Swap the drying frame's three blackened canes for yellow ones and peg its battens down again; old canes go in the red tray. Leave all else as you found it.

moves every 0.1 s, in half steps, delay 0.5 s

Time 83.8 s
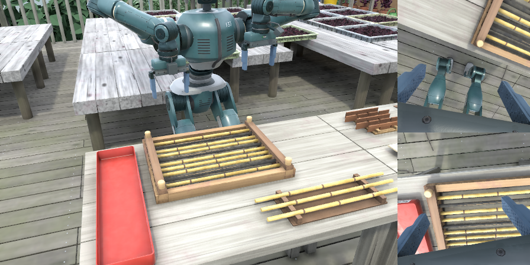C529 R471609517500600501591500541110e411535556 L553594545500600501408500460110e609548594

hold
B504498496
B513493485
B525487471
B537480457
B545475447
B551471440
B553469438
B553469438
B549472442
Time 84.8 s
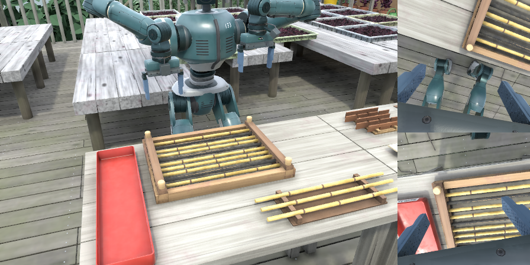C529 R464609511500600501594500535110e407535555 L547594535500600500406500465110e606548584

B540478452
B530483464
B519489477
hold
hold
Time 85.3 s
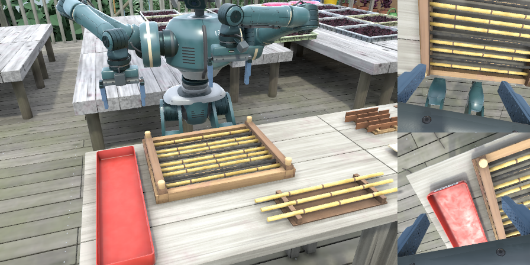C529 R432609492500600501599500514110e387535547 L518594496500600501401500487110e588548533

hold
hold
hold
hold
hold
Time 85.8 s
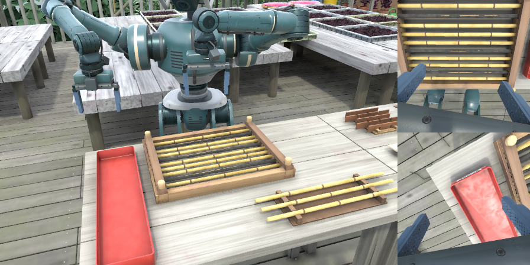C529 R417609486500600501600500504110e375535545 L503594482500600501400501496110e573548507

hold
R497500499500502500500
R494498500500504500500
R486494503497508499500
R478492504497512499500
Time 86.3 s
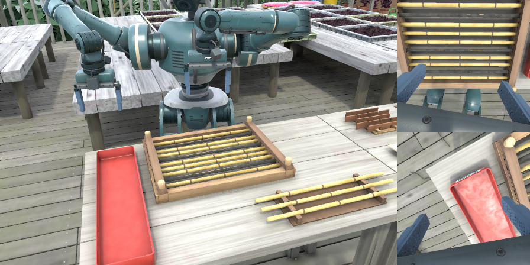C529 R418609486500600501600500504110e376535546 L504594483500600500400500496110e574548508

R472492504497516499500e490502525
R468490505497518499500e489502529
R465488508495522498500e484508533
R461488510497526497500e480512539
R458490513496528495500e482516538
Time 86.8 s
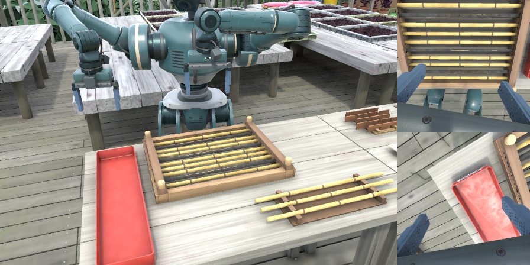C529 R416608487501600500600499500110e375535547 L504594483500600501400500496110e574548508

R458492513495528493500e479522542
R460494514497530491500
R462500518499532490500
R466504516499532490500
R472506516500530487500
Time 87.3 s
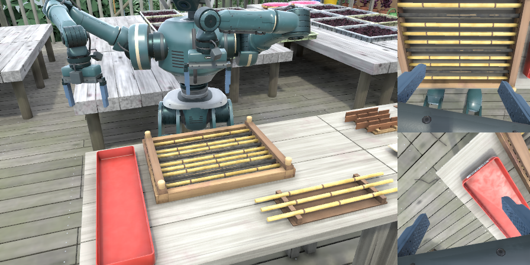C529 R406605488503600497598497480110e371537555 L504594483500600501400500496110e574548508

R480508516501530485500e479548531
R488514513500528483500e479558524
R494516508500526483500e483558517
R502518506503524484500e485558505
R511518500505520483500e487556498
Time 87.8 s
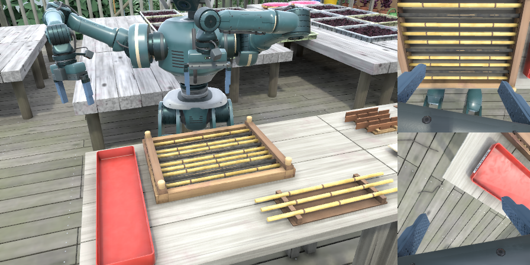C529 R396605492510599492588487454110e364546566 L504594483500600501400500496110e574548508

R518518498505516483500e490556489
R525516493505514485500e491554482
R531512491506512487500e493550475
R535510490507510489500e497542467
R536506487507506491500e499536466
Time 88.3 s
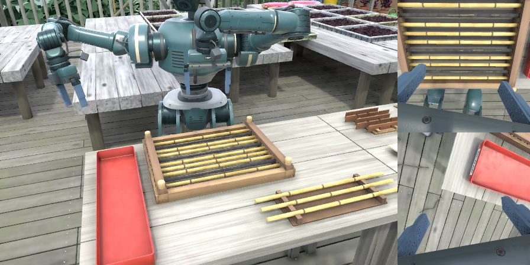C529 R395609495523597489571476434110e359560572 L504594483500600501400500496110e574548508

R538504487506504494500e501530461
R537502485505504496500e503526461
R537498485506502498500e505516460 Le500500500
R536494487504502501500e506510462
R536492487505500502500e506506457
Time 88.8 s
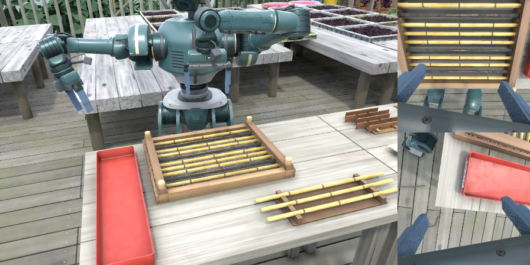C529 R402612493534594491559472425110e357573568 L504594483500600501400500496110e574548508

R532492489503500503500e507500461
R526492489503500503500e508494469 Le503498501
R523492492502500506500e506496470
R518492491502502506500e507494476 Le501502502
R515494495501502504500e508494480
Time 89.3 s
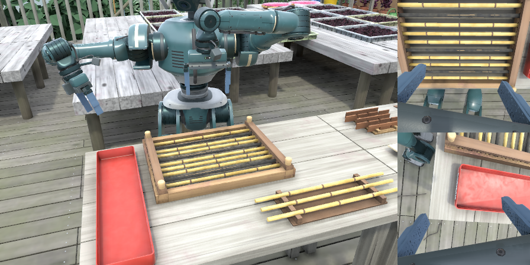C529 R412612489535593495557474422110e358579557 L504594483500600501400500496110e574548508

R511494496501500504500e507496485
R508496497e506496487
R505496496499500503500e504496492
Re502498499
hold
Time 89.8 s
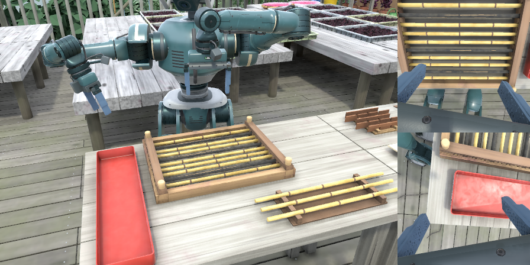C529 R418610487531595497557479421110e360578549 L504594483500600501400500496110e574548508

hold
hold
hold
R523506492502502499460 L509506497500500500460
R548512485501506497460 L521514493500498500460
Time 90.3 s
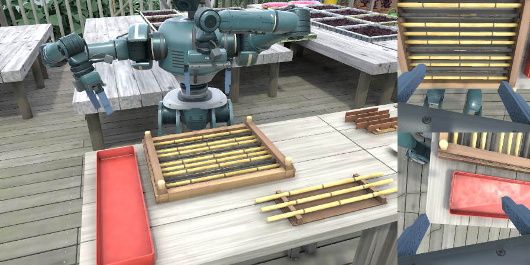C529 R420609486529596497558480421110e361577546 L504594483500600501400500496110e574548508

R572518476501508497460 L535522485500496500460
R587522471501508497460 L545526482500494500460
R595524468501510497460e536502428 L551532482500494500460
R599526467501510497460 L555536481500496500460
R601526466499510496460 L556536478500496500463
R599526467501510496460 L556534478500494500500
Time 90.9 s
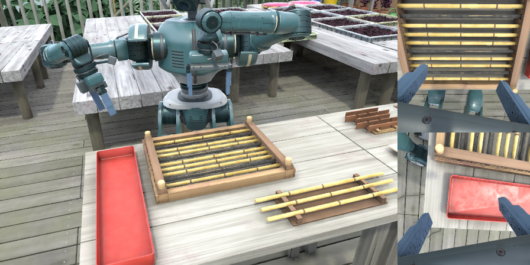C529 R424610485530595497556480420097e363578542 L506595482500600500400500496100e575549508

R599524467501510496460 L558536479500494500500
R601524466501510497460 L558536477500494500500
R599526467501510497466 L556536478500494500500
R597526468499510496500 L556534478500494500500
R599526467499510496500e577504449 L558534479499494498500
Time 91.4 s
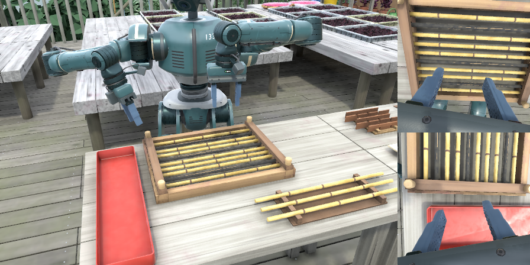C529 R449617476532595496549480415052e373579523 L519604477500600500400500491055e586555511

R599524467501512496500 L557534480499494498500e525512517
R597522468501510496500 L556534478500494500500
R599524467501510496500 L556536478498494501500
R599528467501510497500 L558538479500494500500
R599526467501510497500 L556534478500494500500
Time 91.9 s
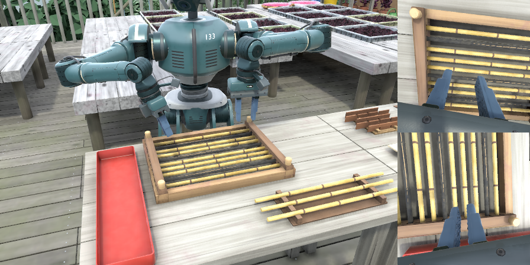C529 R476623468534594494540480411007e392583506 L534613471500600501401500486036e595561515

R599526467501510496500 L556534478500494500500
R599526467499512496500 L556534478498494501500
R595524468499510496500 L551532482498496501500
R589522470501508496500 L545528484499496498500
R572520475501508497500 L533522486499496498500
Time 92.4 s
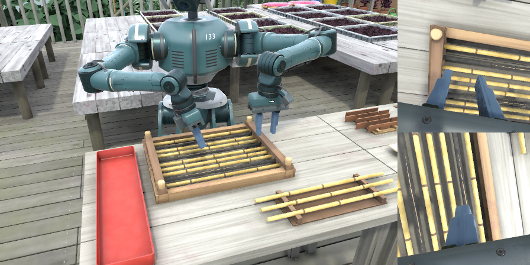C529 R502630459536593492531480407000e415584496 L549623465500600500402500480036e602566519

R550514480499506498500 L524516489
R528506488 L513508495
hold
hold
R497500499
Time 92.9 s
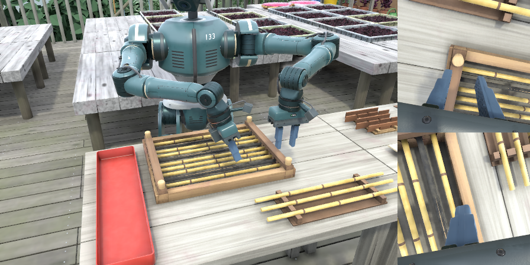C529 R528637451538592490522480404000e442587494 L563631460500600500403500475036e605571522

R500504500 L500502500
R499516498 L498512501
R497528497 L497526503
R496538495 L497534503
R497542497 L496536501
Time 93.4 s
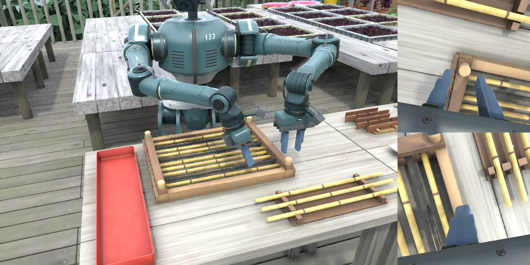C529 R535639448538592488519480404000e451587495 L566634459500600500403500474036e606572523

R499536498 L496532501
R500526500 L498524501e500504500
R500516500 L500514500e501498502
hold
R500514500 L501504497500498500500
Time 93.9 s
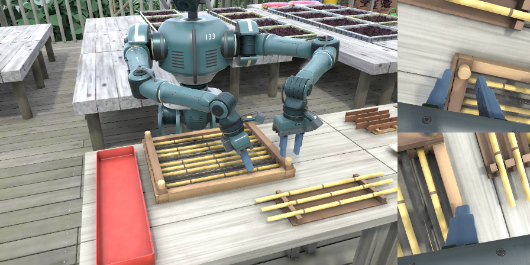C529 R535643448538592488519480404000e452590496 L566637459500600500403500474036e606574522

hold
R500514500500500500500 L502500499500500500500
L500500500500500500464
hold
hold
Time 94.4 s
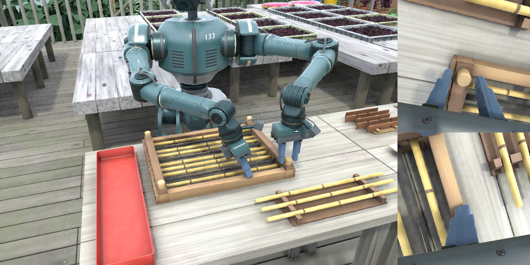C529 R535649447539591488519479404000e452593496 L566644460500600500403500474036e605575522

L501502497
hold
hold
hold
L501498497
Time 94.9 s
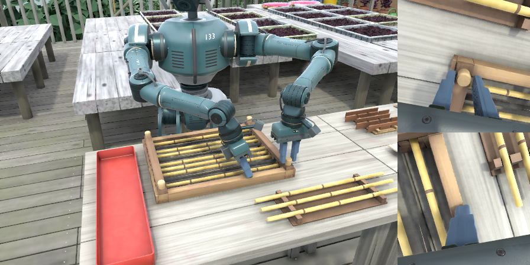C529 R535649447539591488519479404000e452593496 L566643460500600499404500474022e606575522

L501492497
L501488497
L501482497
L499480498
L499480498
L499476498
R500512500 L501478497
R500498500 L500490500
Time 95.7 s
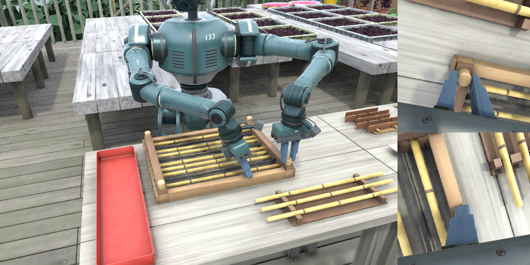C529 R535649447539591488519479404000e452593496 L566643460500600500404500474020e606575522

R501484502 L501500502
R500480500
R500488500
hold
hold
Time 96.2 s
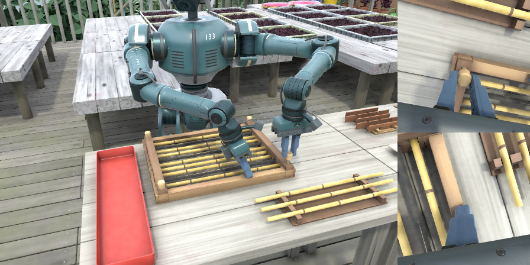C529 R535649447539591488519479404000e452593496 L566638459500600499404500474020e606573522

hold
L500500500
R501500502
hold
hold
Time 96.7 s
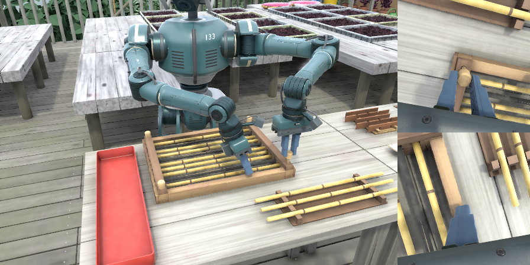C529 R535646447539591488519479404000e451591496 L566638460500600499404500474020e606573523

hold
L515502505497494499500
L531504510496488499500
L551504518497480499500
L564508526499474498500
L579510536500468500500
L584508545500466500500
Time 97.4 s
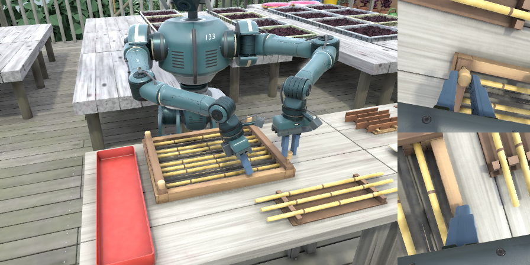C529 R535646448539591488519479404000e451591496 L566638460500600499404500474020e606573523

L582504552500464500500
L579502555500464500500
L575502561500464500500
R500496500 L570504564500466500500
R500482500 L563506563502468499500
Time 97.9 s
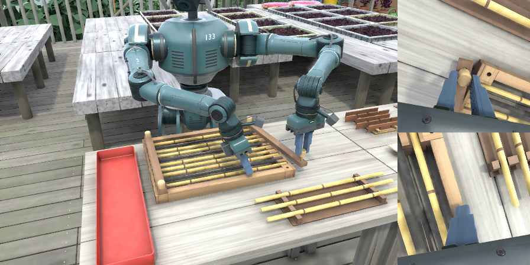C529 R535646448539591488519479404000e451591496 L580639465501600497411500455020e614574533

R498466501500502500536 L553508560503470501500
R489460498501506502500 L530518538500480500500
R476462493503512501500 L515526518500492500516
R469476490504520501500 L503518503
R462490490507526502500 L500506500
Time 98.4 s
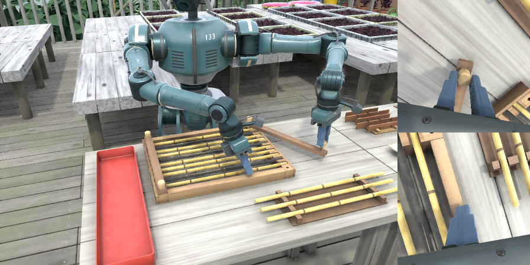C529 R535646448539591488519479404000e451591496 L600640481502600497430500428020e623576552

R459496491508530504500
R454496489508532504500 L500496500
R454498489507530502500 L499476498
R453498487507530502500 L492456494500500500464
R454498489508530504500 L462460482497506503500e494488483
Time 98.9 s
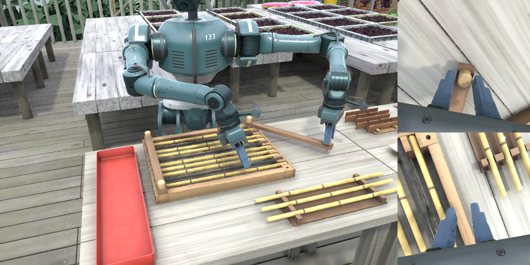C529 R531637446537592486510481402027e447586494 L608644489502600498442500419033e626578562

R454498489508530504500 L431474467494514508500e491484463
R454498489507530502500 L411488457495518510500
R454496489507530502500 L400496453495520510500
R454496491508530504500 L398502451493520511500
R454498489508530504500 L398500451493518511500
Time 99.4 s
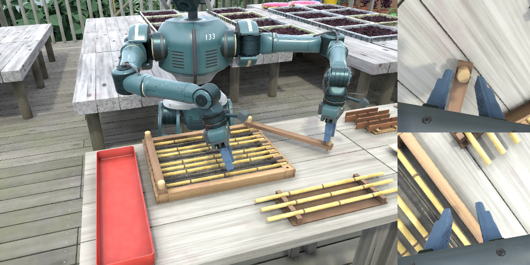C529 R519636444530594483483488402036e439585493 L607639489502600498442500419036e626577562

R454498489507532502500 L399500453493518511500
R452498491507530502500 L398500451493520511500e466494434
R452496491508530504500 L398500451491520512500e462494435
R454496491508530504500 L398500451491520512500e458498436
R454498489508530504500 L399500453493520511500
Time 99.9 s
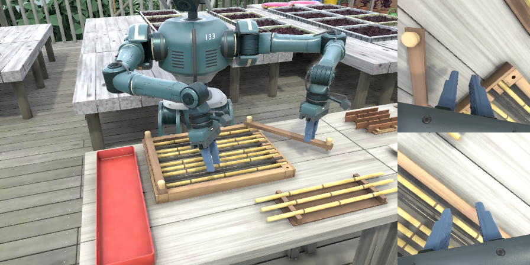C529 R506635441523596482457494410036e432583493 L584636478493600494430491429013e622575548

R452498490507530502500 L399500453493520511500
R452498491507530502500 L399500453493520511500
R454496491508530504500 L399498453493520511500
R454496491508530504500 L401500454491520512500
R452496491508532504500 L404502456492522513500
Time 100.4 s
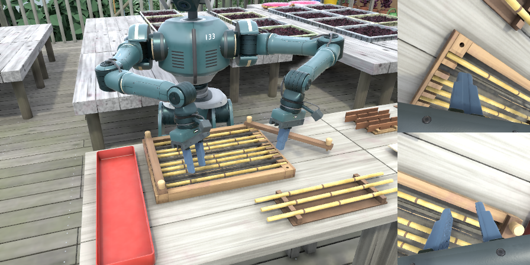C529 R494635438515597483433498426036e426582494 L557636465482598490420479444000e612574530

R452498491507532502500 L404506456493520511500e433512454
R457498492507530502500 L406508457494516508500e424508455
R459498491507528502500 L421512464494512506500
R466498493505522502500 L446510474496508506500
R480498497503514503500 L472504487
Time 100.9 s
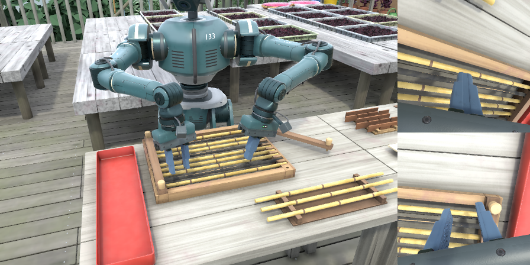C529 R481634435508599487415500447036e422580494 L530636453470595489414468461000e597577514

L490500497499502503500
R500500500
hold
hold
hold
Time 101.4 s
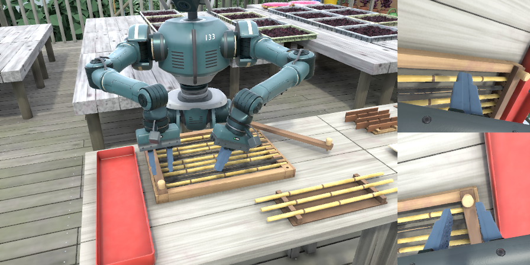C529 R470633433504600491404501471036e419580495 L508639443461592489412460475000e580580504

R501514497 L502516499499500498500
R501528497 L502532499
R501540496 L502544499499500498500
R501542496498500501500 L502544499
R501536497 L501538502499500498500
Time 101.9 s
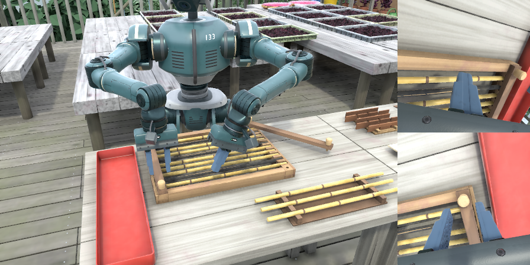C529 R469633433502600492404500474036e419580495 L507639442460591489412459476000e579581504

R501528497 L501528502
R499514498 L500516500
R499508498 L500518500
hold
hold
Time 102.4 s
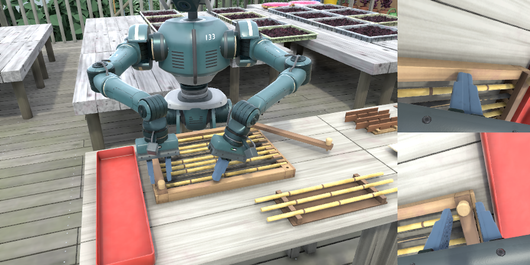C529 R469641432502600491404500473036e420583495 L508648442462592489412460476000e578584504

R501502497500500500464
hold
hold
hold
hold
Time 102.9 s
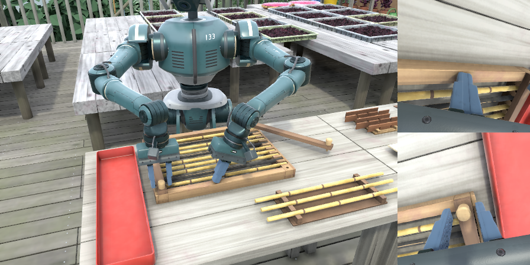C529 R469644432502600491404500473036e420585495 L508649442461592488412460476000e578585504

hold
R500500500
R500496500
R500492500
R500486500
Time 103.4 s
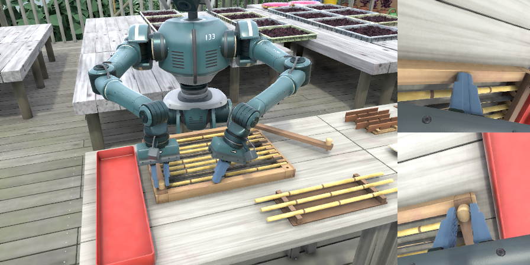C529 R469644432502600490404500473020e420585495 L508649442461592488412460476000e578585504

R499482498
R499478498
R499478498
R499480498
R499484498 L500514500
R499492498 L500500500
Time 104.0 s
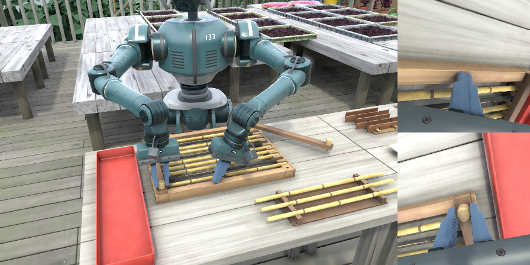C529 R469644432502600491404500473020e420585495 L508649442461592489412460476000e578585504

L500488500
L500484500
hold
hold
hold
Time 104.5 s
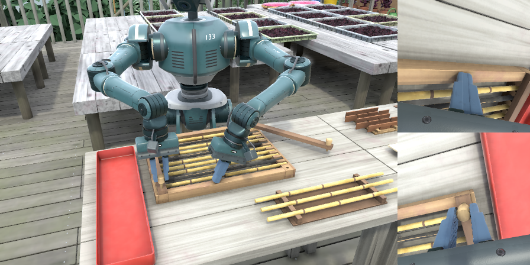C529 R469639432502600490404500473020e420583495 L508649442462592489412460476000e578585504

hold
hold
R517500505503494501500 L508470499500500500519
R534500511503486501500 L521444499500498500500
R554502521503478501500 L556452497504486499500
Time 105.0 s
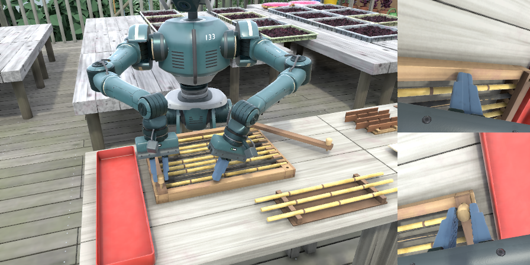C529 R469639432502600491404500473020e420583495 L508647442462592489411460476000e578584504

R570506528500472500500 L590482496508474497500
R581506537500468500500 L606498494508470497500
R586502546500464500500 L612500494507470495500
R585500555502462499500 L613500496509470495500e549488529
R583502560502462499500 L615500495509470495500e542488530
R581502567502462499500 L617500495509468495500e539490531
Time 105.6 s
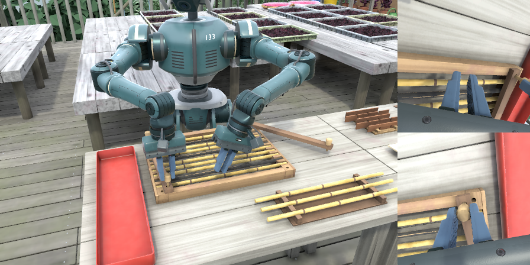C529 R475639434502600492406499465020e424583494 L513638442463592488412461472016e582580505

R573502569500462500500 L609500495509468497500
R567500576499462498500 L588500496509466495500
R562500580501462497500 L563500497509464495500
R556500586502462499500 L548500498509464495500
R550500588500462500500 L544500499509464495500
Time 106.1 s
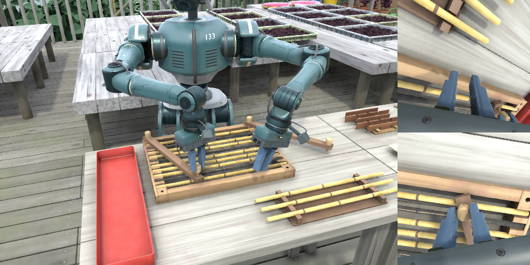C529 R498640447505600494423500436020e433583493 L543638440470594485423467446019e596578513

R545500592500462500500 L544500499509462495500
R538500595502464499500 L542500500509462495500
R530500597502462499500 L542500500511462494500
R524500598500462500500 L542498498511464494500
R517500600501462502500e520510503 L540498499509464495500
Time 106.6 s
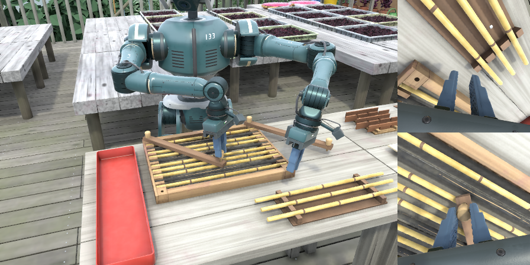C529 R515640468507600496450500414020e440584493 L564638440479597485442475422019e601577518

R510500600503462501500 L540500500509464495500
R503500603502462499500 L543502502509462495500
R495500599500464500500 L540500500509462495500
R490500597500464500500 L540500500511462494500
R486502586501468502500 L540500500509464495500
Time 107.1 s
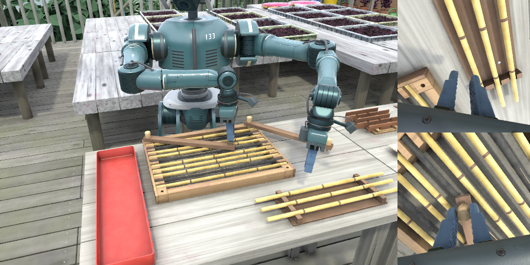C529 R524640493509600499483500402020e445584494 L576638439489599488472486405019e601575518

R487504564503476501500 L540500500509464495500
R491506539502484499516 L536498500509468497500
R494506519 L522500501506480498500
R498502505500498500500
R500500500
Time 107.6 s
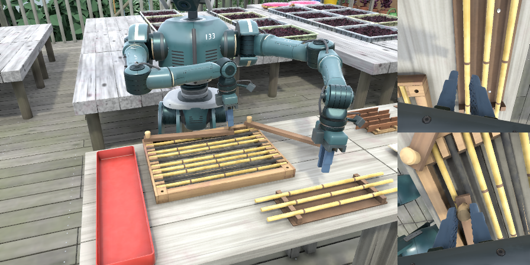C529 R524640520509600502517500401020e449586495 L587638439496600494506495400019e600575516

hold
hold
R500496500
R500480500
R497462497500500500483
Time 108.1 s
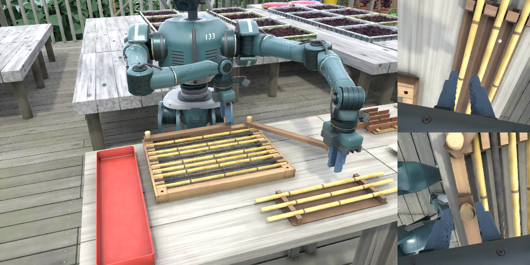C529 R522641530508600503530501405036e450587495 L594638440500600500528500404019e597575514

R476458481499500503500
R451466462499502504500
R432480446499502504500
R423494438498502505500
R421506439498502505500
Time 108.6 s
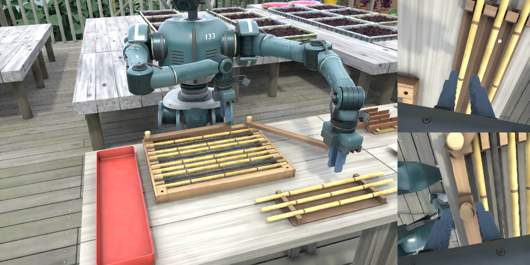C529 R522639530508600503530501404036e450586495 L594638440500600500527500404019e597575514

R424514440498502507500
R426526441
R433534448498500505500
R445534460
R463526473499500503500
